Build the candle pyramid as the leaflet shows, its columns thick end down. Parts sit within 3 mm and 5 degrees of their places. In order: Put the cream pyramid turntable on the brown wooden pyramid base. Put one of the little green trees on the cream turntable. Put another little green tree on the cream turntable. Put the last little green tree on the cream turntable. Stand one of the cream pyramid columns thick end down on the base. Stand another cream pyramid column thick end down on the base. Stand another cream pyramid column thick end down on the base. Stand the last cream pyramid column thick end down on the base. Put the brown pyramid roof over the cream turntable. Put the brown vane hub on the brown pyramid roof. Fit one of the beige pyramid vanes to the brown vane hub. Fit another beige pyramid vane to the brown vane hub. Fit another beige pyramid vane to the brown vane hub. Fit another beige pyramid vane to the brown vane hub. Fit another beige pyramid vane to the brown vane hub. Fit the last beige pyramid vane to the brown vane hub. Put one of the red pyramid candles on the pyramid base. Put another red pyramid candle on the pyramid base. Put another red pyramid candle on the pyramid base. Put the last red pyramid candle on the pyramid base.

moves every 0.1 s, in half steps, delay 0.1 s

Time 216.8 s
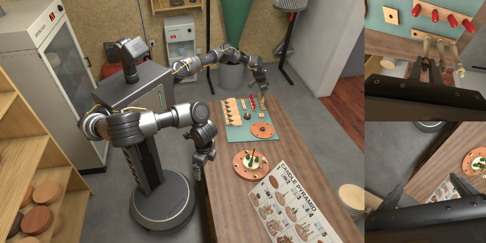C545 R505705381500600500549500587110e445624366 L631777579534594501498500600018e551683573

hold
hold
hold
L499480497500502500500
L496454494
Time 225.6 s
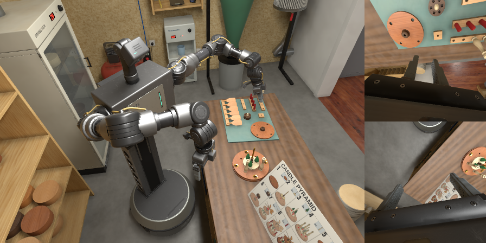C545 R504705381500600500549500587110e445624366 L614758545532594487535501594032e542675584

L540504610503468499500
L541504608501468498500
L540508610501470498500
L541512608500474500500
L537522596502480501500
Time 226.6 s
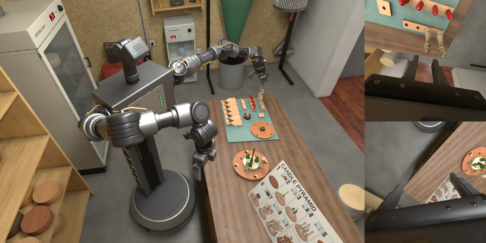C545 R505706381500600500549500587110e445624366 L631767589534594500499500600032e549679576

L498500499500500500500
hold
L501500498
hold
hold
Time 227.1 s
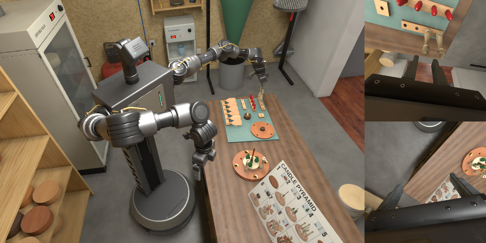C545 R505705381500600500549500587110e445624366 L631768589534594500499500600032e550680576

L501510498
L501522498
L501534498
L500538500
L500536500
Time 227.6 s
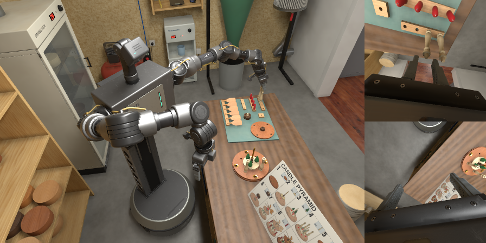C545 R504705381500600500549500587110e445624366 L631771589534594500499500600032e551681574

L499530497
L498522499
L498516499
L500510500
hold
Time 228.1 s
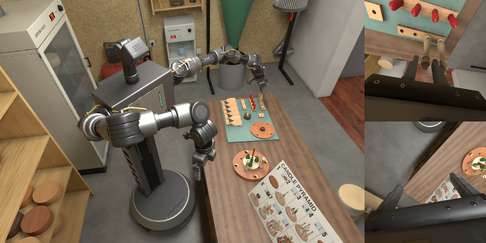C545 R505705381500600500549500587110e445624366 L631779589534594500499500600032e552685572

hold
hold
L498498499500500500468
hold
hold
L500500500
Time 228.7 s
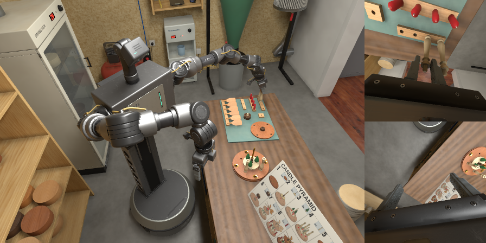C545 R505705381500600500549500587110e445624366 L631779589534594500499500600019e552685572

hold
hold
L500496500
L500488500
L500480500
L498478499
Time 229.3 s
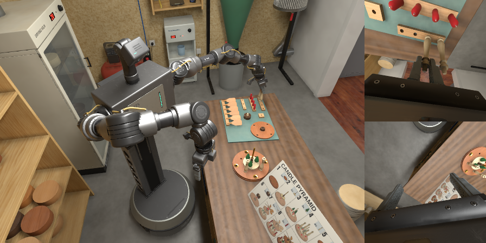C545 R505705381500600500549500587110e445624366 L631778589534594501499500600018e552685572

L498484499
hold
L500498500
hold
hold
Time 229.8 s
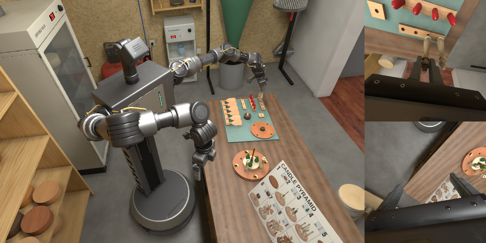C545 R505705381500600500549500587110e445624366 L631775589534594500499500600018e551683573

L495480488
L490464472
L480460437500504500500
L471472407500506500500
L466484388500508500500
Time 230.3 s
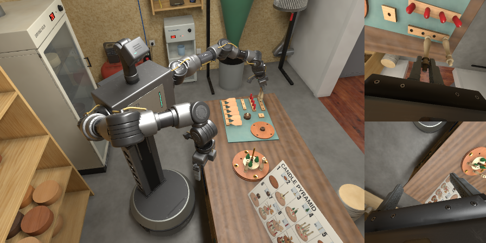C545 R505705381500600500549500587110e445624366 L628770581534594500500500600018e548679577

L464494381500510500500
L464500381497514501500
L465500380497514501500
L464498381497514501500
L464498381500514500500
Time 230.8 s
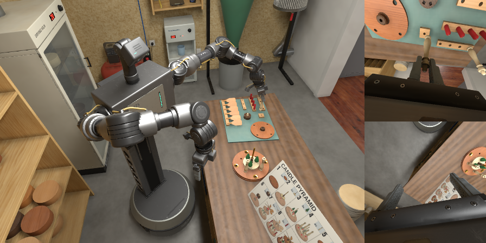C545 R505705381500600500549500587110e445624366 L620768551534594497510500600018e546676580

L464500381500514500500
L464500381500514500500
L463500379499514502500
L464500381499514502500
L464500381500514500500e540510448
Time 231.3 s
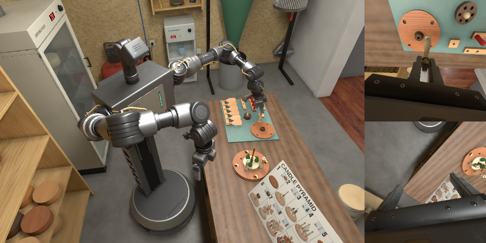C545 R505705381500600500549500587110e445624366 L611768522533594492522500598018e552679573

L463498381500514500500e540510441
L464496381500514500500
L462500383499514502500
L465500380500514500500
L464500381500514500500
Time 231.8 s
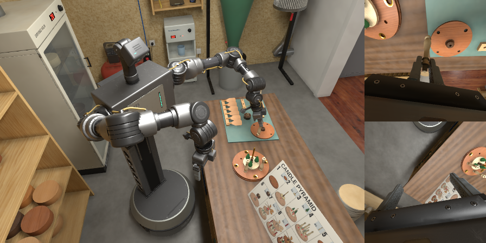C545 R505705381500600500549500587110e445625366 L601768492532594488533500594018e561683558

L465500380500512500500
L464504383500510500500
L467516393500508500500e524518407
L474528412e516520419
L482534444498502499500e507518446
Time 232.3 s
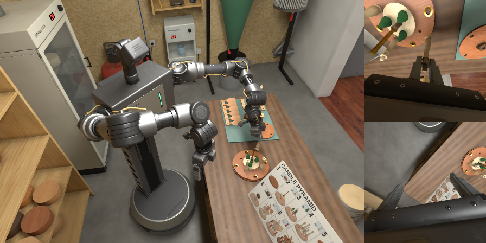C545 R505705381500600500549500587110e445624366 L593770464531594486542500591018e569688535

L491534474
L497522497
hold
hold
hold
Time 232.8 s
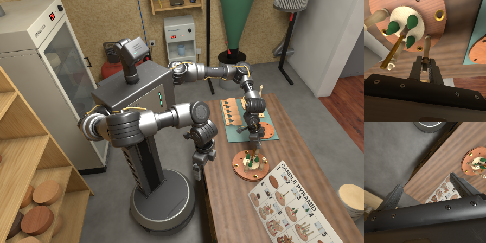C545 R505705381500600500549500587110e445624366 L591776459531594485542501591018e570692527

hold
hold
hold
L500500500
L500502500
L500506500
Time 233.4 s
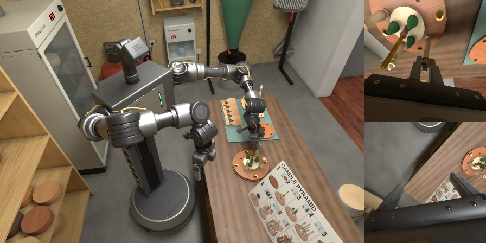C545 R505705381500600500549500587110e445624366 L591776459531594485542501591018e570691527

L500510500
L500512500
L500512500
L500512500
L500512500
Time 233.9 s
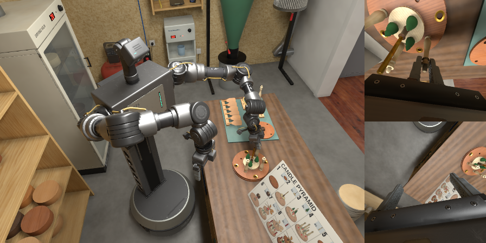C545 R505705381500600500549500587110e445624366 L592778459531594485542501591018e570693527

hold
L498502499500500500511
hold
L500500500
hold
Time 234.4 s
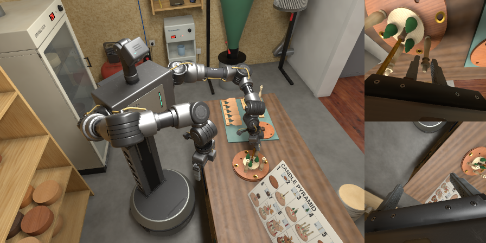C545 R505705381500600500549500587110e445624366 L591780459531594485542501591029e569694527

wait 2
L500486500
L499468502
L499446502
L500432506500500500503
L507426530
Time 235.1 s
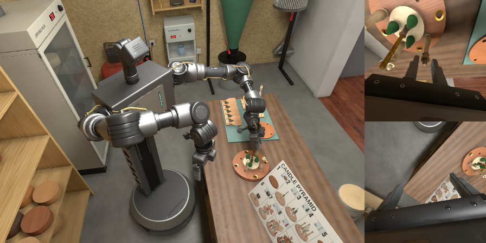C545 R505706381500600500549500587110e445624366 L591774459531594485542501591029e570691528

L517432558
L522452587501496498500
L528472603
L531488613499494497500
L533494613499494497500
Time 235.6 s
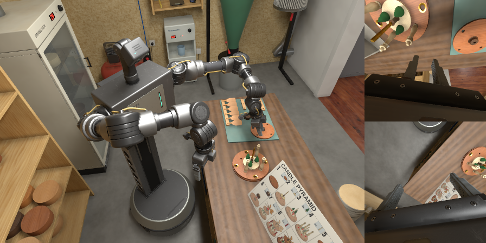C545 R505705381500600500549500587110e445625366 L596760474532593485541500591032e567684543

L532498611499492497500
L532500611499492496500
L531500613499492496500
L532500615499492496500
L532500611499492497500
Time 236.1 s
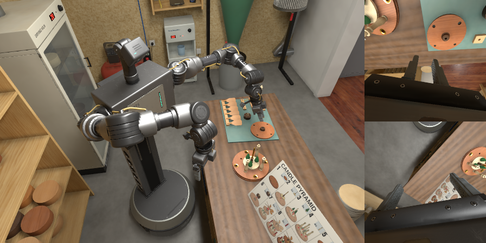C545 R505706381500600500549500587110e445625366 L604759503536592486535500594032e556680567

L532500611499492496500
L531500613499494496500
L531500613499494496500
L531500613499492497500
L531500613499492496500e466490535
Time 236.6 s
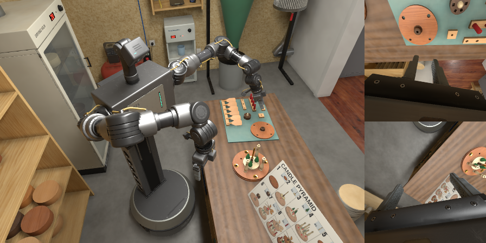C545 R505705381500600500549500587110e445624366 L612760531539591488529500596032e545675581

L531500613499492496500e467494531
L532500611499492496500e473496525
L531498613499492496500
L532500611499492496500
L531500613499492496500
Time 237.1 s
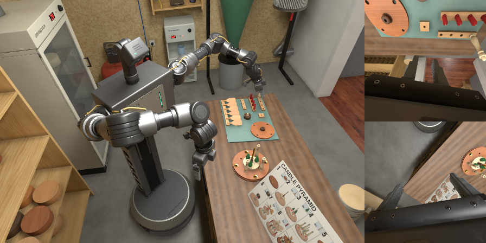C545 R505705381500600500549500587110e445624366 L620760559543590490523500597032e538673587

L532500611501494496500
L532502611501494496500
L530506608501494498500
L527518599501496498500
L522526581501498498500
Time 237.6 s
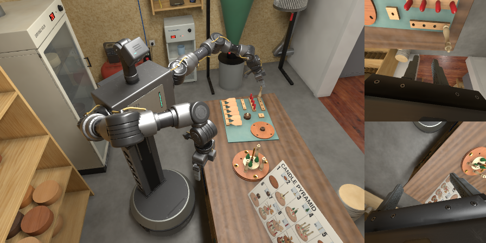C545 R504705381500600500549500587110e445625366 L628761587545589492517500598032e539674586

L513530550
L507528523
L500520506
hold
hold
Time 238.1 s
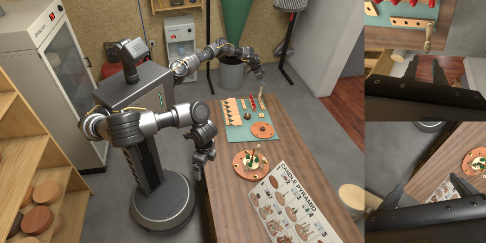C545 R505705381500600500549500587110e445625366 L631767599546588492517500599032e544678581

hold
hold
L500512500
L500524500
L500534500
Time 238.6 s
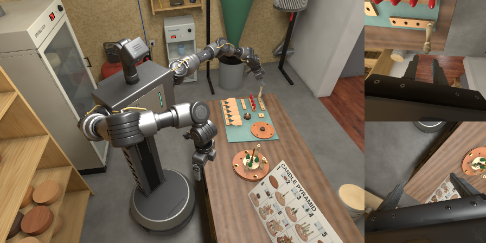C545 R505705381500600500549500587110e445625366 L631768599546588492516500599032e544679581

L500536500
L498534499
L498530499
L498524499
L500516500
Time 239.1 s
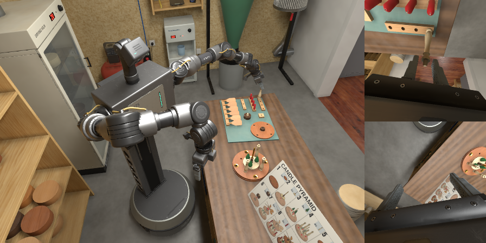C545 R505705381500600500549500587110e445625366 L631776599546588492516500599032e547683578

L500508500
hold
hold
L500500500500500500468
hold
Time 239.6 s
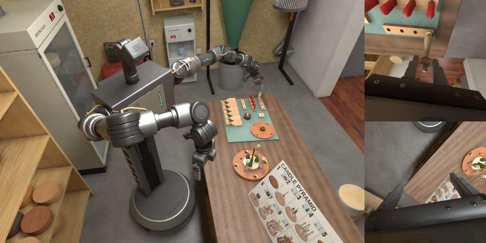C545 R505705381500600500549500587110e445625366 L631779599546588492516500599032e548685576

hold
hold
L498498499
L500490500
L500482500
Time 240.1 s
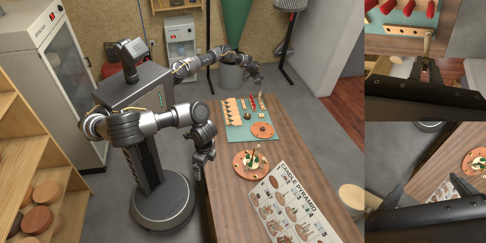C545 R505705381500600500549500587110e445625366 L631779599546588492516500599017e548685576

L500478500
L498480499
hold
hold
hold
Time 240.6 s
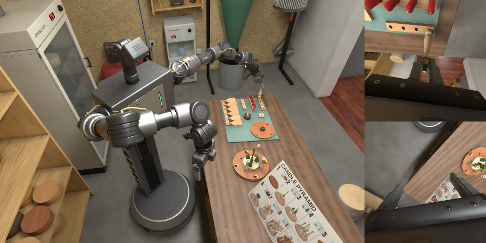C545 R504705381500600500549500587110e445625366 L631775599546588492516500599017e547682578

L499478497
L497456491
L485434468498504499500
L472428443500510500500e449460547
L462436416500520500500e444470549
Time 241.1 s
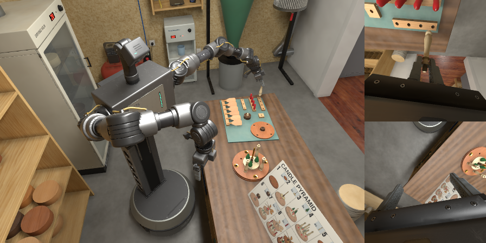C545 R505706381500600500549500587110e445625366 L630766595546588492518500598017e543678582

L458458401500526500500e454478540
L455478391499532502500e467484525
L454492389499534502500
L452500388499536502500
L452502388500538500500
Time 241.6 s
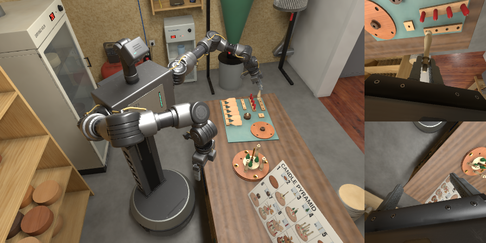C545 R505706381500600500549500587110e445624366 L619758570543588481541499591017e532672591

L450504387498538499500
L450504387497538501500
L449504385499538502500
L451504385499536502500
L452506388500536500500
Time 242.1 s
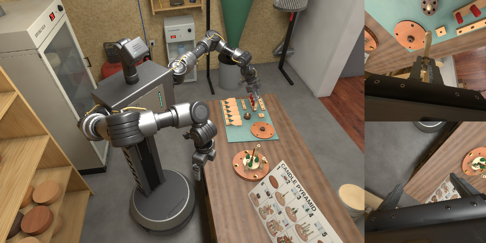C545 R504705381500600500549500587110e445624366 L607759542535588469568499574017e532671591

L449506389500538500500
L449504389500538500500
L451502392500536500500
L451504392499536502500
L449504389499536502500
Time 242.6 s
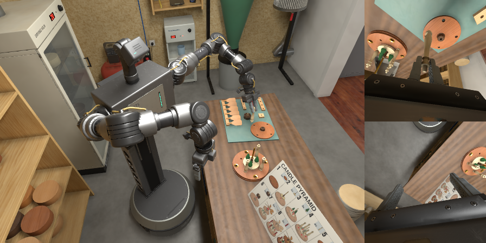C545 R504705381500600500549500587110e445624366 L594760515524588460587499549017e539673586

L449504391500536500500
L449504389498538499500
L450504394500536500500
L449504391500538500500
L450504394500536500500e552520429
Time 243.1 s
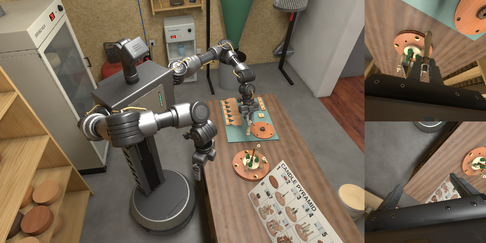C545 R504705381500600500549500587110e445624366 L582761488510588454598499519017e550678574

L451508392500534500500
L452514394500528500500
L452526401500522500500
L461542418500514500500
L471554438500508500500
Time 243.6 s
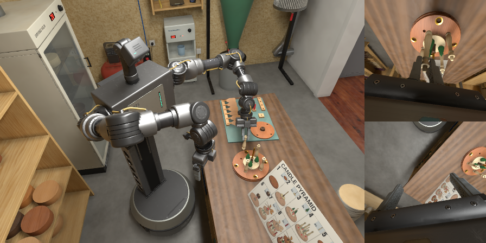C545 R505705381500600500549500587110e445624366 L570765462498588453600499494017e563685555

L485552468500504500500
L495538488498502499500
L498520499
hold
hold
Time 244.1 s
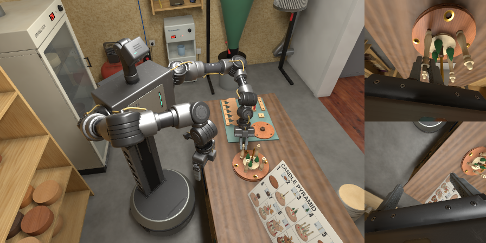C545 R505705381500600500549500587110e445624366 L567775456497588453600499491017e565691546

hold
hold
L500500500
hold
L499502502
L499504502
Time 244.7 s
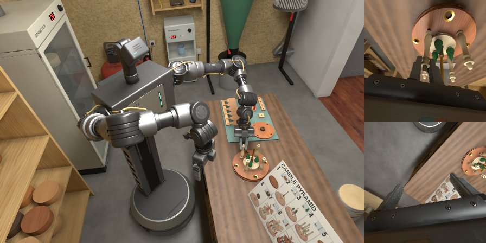C545 R505705381500600500549500587110e445624366 L567775456497588453600499491017e565691546

L500508500
L500512500
L500512500
L500512500e502500492
L500512500
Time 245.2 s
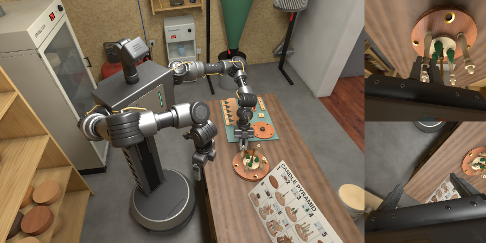C545 R505705381500600500549500587110e445624366 L567778456496588453600499491017e565692545

L500510500
hold
L500502500500500500512
hold
hold
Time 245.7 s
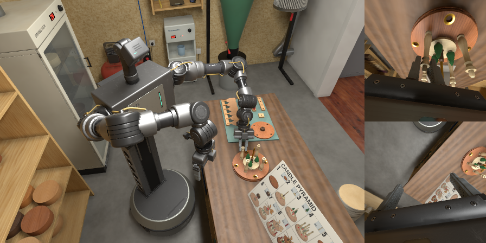C545 R505705381500600500549500587110e445624366 L567779456496588453600499491028e565693545

hold
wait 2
L498484499
L500466500500500500519
L501444503
L504430508
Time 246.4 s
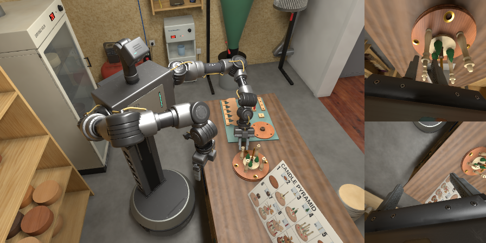C545 R505705381500600500549500587110e445624366 L567775456497588453600499491032e565691545

L522434528502500501500
L542454553
L562482576504502499500
L570506590506504500500
L575524593508504501500
